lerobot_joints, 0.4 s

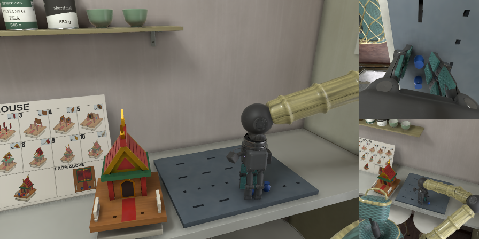R joints 129 37 57 122 -67 -69 -7, 597 -89 36, 0 0 -100, 98 -20 0, 41. Torso joints 535. Camera -17 289 535, 90 -23 -36, -25 -97 -2
{"j1.pos": 129.1, "j2.pos": 36.7, "j3.pos": 56.9, "j4.pos": 121.7, "j5.pos": -66.7, "j6.pos": -69.0, "j7.pos": -6.8, "grip.pos": 37, "t1.pos": 534.6}

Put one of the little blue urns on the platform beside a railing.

{"j1.pos": 129.1, "j2.pos": 36.7, "j3.pos": 56.9, "j4.pos": 121.7, "j5.pos": -66.7, "j6.pos": -68.9, "j7.pos": -6.8, "grip.pos": 1, "t1.pos": 534.6}
